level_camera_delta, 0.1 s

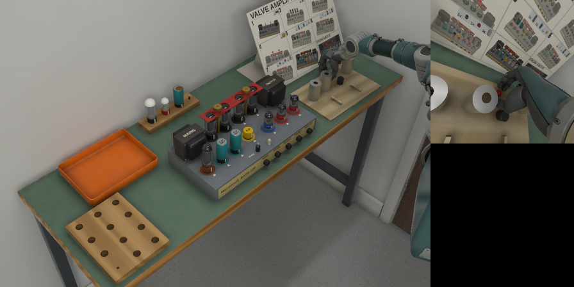R 418 1147 1525, 1 100 0, -45 1 89, 25, tips 15 27 124, 23 67 125, 6 66 125, -10 40 66, -21 39 60. Base. Camera 1175, 0 70 71, 100 0 0

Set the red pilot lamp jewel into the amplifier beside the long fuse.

R501506500500500500492t500504500i500496500m500495500r500500500l499500500
